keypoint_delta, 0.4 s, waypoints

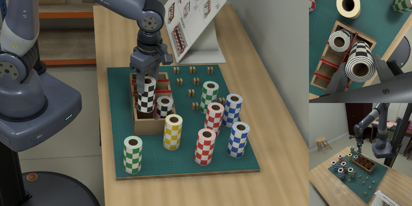R 26 818 1081, 0 100 0, -62 0 -78, 50. Base. Camera 1861, 4 63 77, 100 -6 0

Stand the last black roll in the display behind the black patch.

R500554500498499497504500504 B500500500
